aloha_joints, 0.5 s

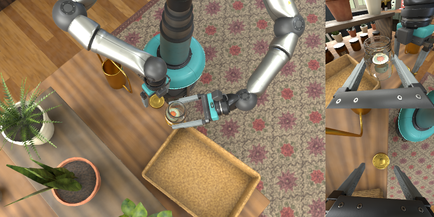R joints 87 34 -104 100 -96 75 -150, 403 -91 62, 1 0 -100, -62 79 -1, 80. L joints 58 36 -73 76 139 -44 95, 490 -29 133, 12 -94 -31, -99 -13 -1, 68. Torso joints 189. Camera 735 -73 985, -30 1 -95, 0 100 1
[1.018, 0.629, -1.279, 1.325, 2.434, -0.771, 1.661, 0.86, 1.522, 0.591, -1.815, 1.753, -1.671, 1.312, -2.625, 1.00, 0.189]

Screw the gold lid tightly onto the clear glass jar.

[1.019, 0.630, -1.279, 1.327, 2.435, -0.771, 1.661, 0.73, 1.475, 0.579, -1.834, 1.729, -1.714, 1.270, -2.622, 1.00, 0.189]
